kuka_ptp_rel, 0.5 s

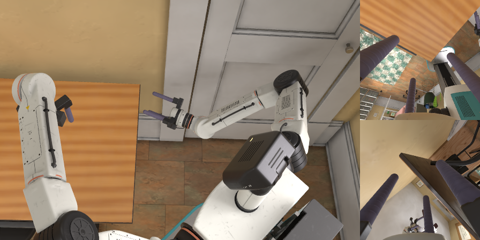R joints 51 59 78 106 -89 58 33, 633 -189 661, 92 39 0, 0 0 -100, 94. L joints 153 31 35 89 -8 -102 61, 600 243 1065, 0 0 -100, 0 -100 0, 116. Torso joints 587. Camera 2 418 2240, 28 -37 -89, -70 -71 7

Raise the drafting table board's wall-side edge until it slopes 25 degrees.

R: PTP_REL {A1 2.32, A2 -3.82, A3 0.12, A4 -4.26, A5 2.82, A6 -2.08, A7 1.04}
R: GRIP(83.1)
